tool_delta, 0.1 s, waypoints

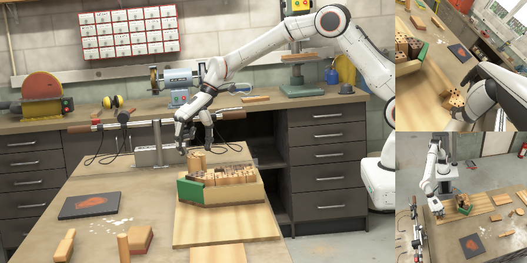R -54 476 1827, 0 100 0, -93 0 -36, 47, tips 21 20 176, 21 114 178, 9 62 105, -14 57 94, -30 56 85. Base. Camera 584, -2 22 97, 100 9 0

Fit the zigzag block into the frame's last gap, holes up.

R500501508500500500499t500500500i500500500m500500500r500500500l501500499 B500499500
